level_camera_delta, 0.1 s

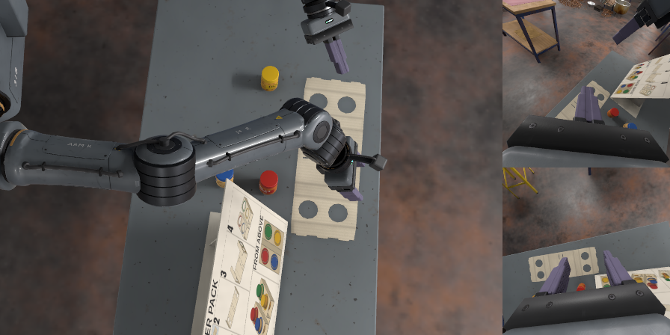R 253 1605 573, 42 91 -3, -11 2 -99, 63. L 233 1602 829, 37 57 -73, -89 0 -45, 0. Base. Camera 1965, 2 94 35, 100 -2 0

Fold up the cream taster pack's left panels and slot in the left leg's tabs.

R500504500 L500505500500500500501 B500500500
